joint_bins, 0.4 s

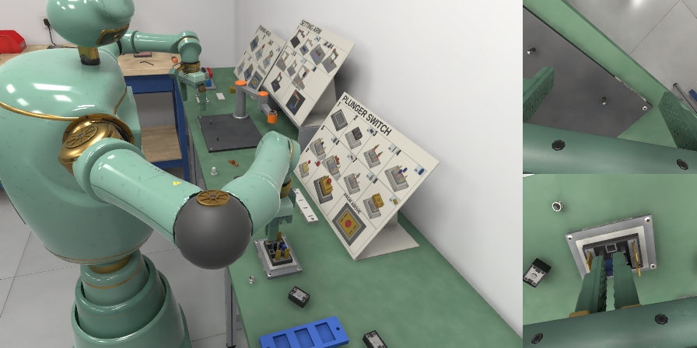R joints 119 68 -117 127 121 -96 90, 382 -303 987, 0 0 -100, 9 100 0, 9. L joints 129 87 -117 125 -123 113 -158, 358 401 1027, 1 0 -100, -38 93 -1, 110. Torso joints 327. Base. Camera 130 -827 1537, 32 77 -56, 93 -36 4

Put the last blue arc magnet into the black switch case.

110 126 126 126 105 144 124 0 128 128 128 128 128 128 128 255 128 128 128 128
